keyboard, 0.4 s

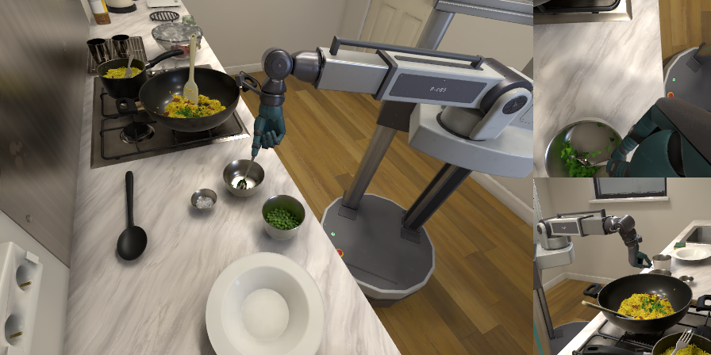R 1 489 541, -29 58 -76, 29 81 51, 0, tips 17 42 123, 18 53 120, 7 33 71, -8 29 64, -17 31 56. Camera 584, 5 74 67, 100 -6 0

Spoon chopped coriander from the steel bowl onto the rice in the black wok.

> d7 f11 w9 k10 e2 j3
